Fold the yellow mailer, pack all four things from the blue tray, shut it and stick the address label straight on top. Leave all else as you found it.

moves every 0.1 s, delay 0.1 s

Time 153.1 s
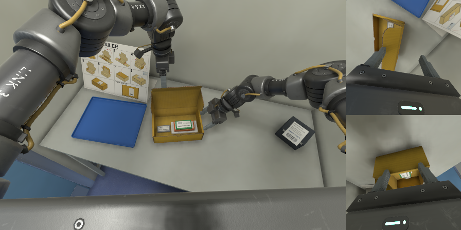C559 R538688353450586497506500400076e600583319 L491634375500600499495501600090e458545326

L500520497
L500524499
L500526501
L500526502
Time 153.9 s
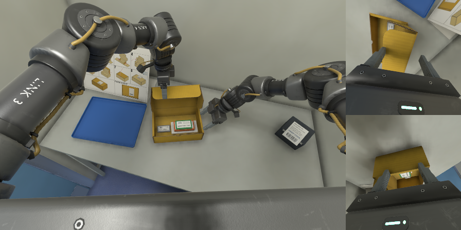C559 R538688353449586497506500400076e600583319 L491649372500600499495501600090e458555326

L501514486501500500460
L501511490
L500509497
L500507501
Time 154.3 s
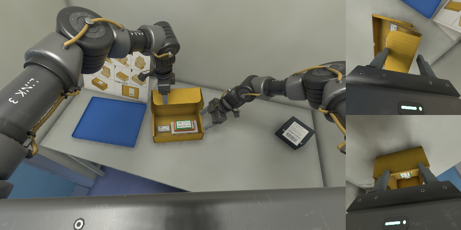C559 R538688353449586497506500400076e600583319 L492654367500600499495501600069e454557327

hold
hold
hold
R500506501 L500503496506499501495
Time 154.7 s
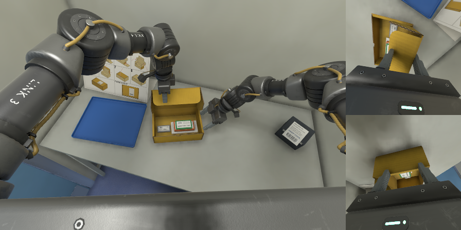C559 R538688353449586497506500400076e600583319 L492655367500600500495500600050e454557327

L500505490512499502500
L501507484516500501500
R500507501 L501510479517500501500e481498502
L501513477516500501500e491502501
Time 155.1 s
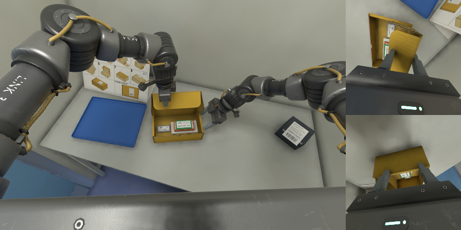C559 R538688353449586497506500400076e600583319 L492656362499599516494484599046e447556329

L501516477515500501500
L501519479513500501500
L501520482510500501500
L501521483507500501500
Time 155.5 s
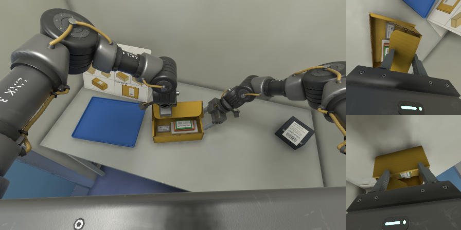C559 R538688353449586497506500400076e599583319 L492661354498593537494463593046e445558329

L501524483504501501500
L501529481499501500500e502526496
L500523491497500500500e496526496
L499519494495500500500e493520497
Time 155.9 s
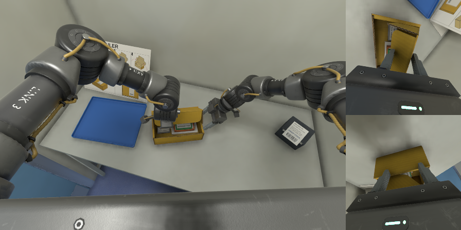C559 R538688353449586496506499400076e599583319 L493668348498590543495457590046e448565328

L499518495494500500505
L499517497493500500500
L499516499493500500500
L499515500491500500500
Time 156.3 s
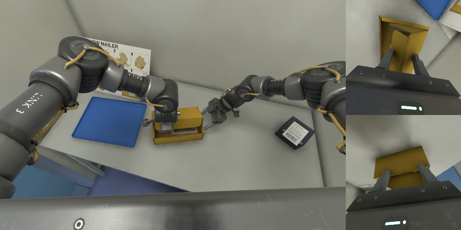C559 R538688353449586496506499400076e599583319 L493674345498593535495465593052e446571327

L499514500490500500505
L499514500488500499500
L499513498487500499505
L499511492486500499500
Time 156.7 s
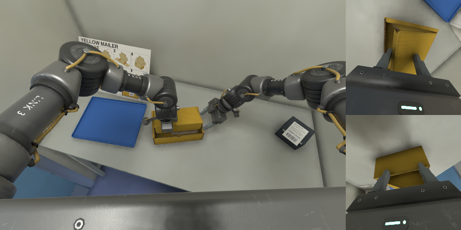C559 R538689353449586496506499400076e599583319 L493679344499597523494477597063e445574326

L499509487485500499507
L499510486486500500500
L500511490488500500504
L501512492492500500500
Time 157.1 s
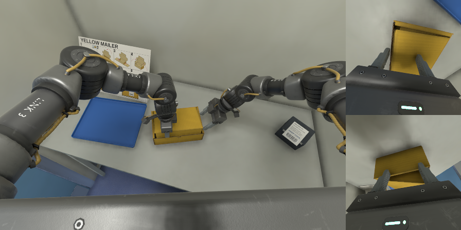C559 R538689353449586495506498400076e599583319 L493682339500600505494495600075e445576325

L500511495
L500511498
L500510500
L500509500
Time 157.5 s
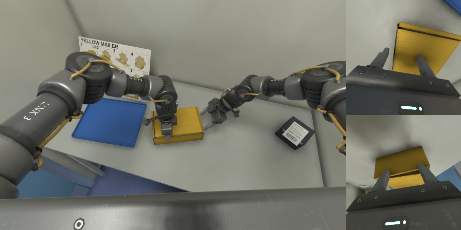C559 R538689353449586496506499400076e599583319 L493686338500600500494500600074e446580324

L500508500
L500507501
L500507501
hold
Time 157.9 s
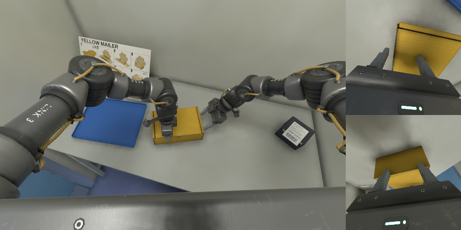C559 R538689353449586496506499400076e599583319 L493688338500600501494499600074e447582323

hold
hold
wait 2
R503493501 L500504499
R509479501 L500502497
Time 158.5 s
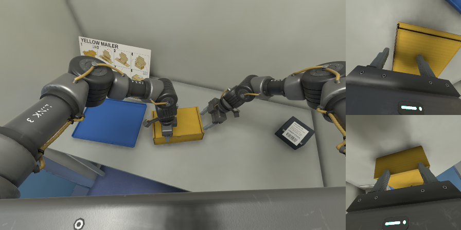C559 R538689353449586496506499400076e599583319 L493688338500600502494498600074e447582324

R520466502 L500500497e500496501
R530462502 L500498497
R531464502 L500496497
R526470501 L500492498
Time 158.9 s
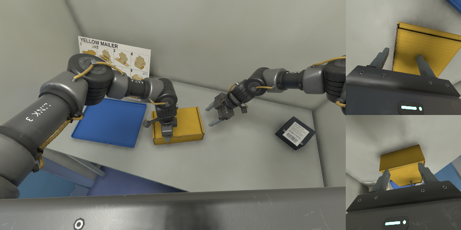C559 R545677353450587497506500400076e609574316 L493688336500600501494499600074e447580323

R514483500 L499480500
R505494501 L499469501
L499467502
L499474500
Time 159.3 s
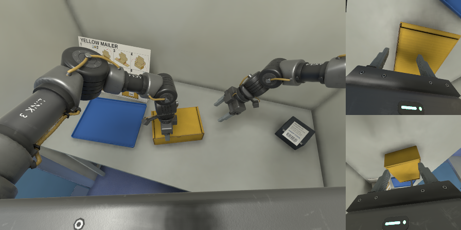C559 R552669353450586497506500400076e615568314 L493680336500600500494500600074e445575325

L500485499
hold
hold
hold
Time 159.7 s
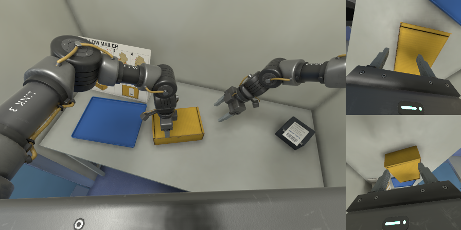C559 R552669353450586497506500400076e615568315 L493673336500600500494500600074e443571326

hold
hold
hold
hold
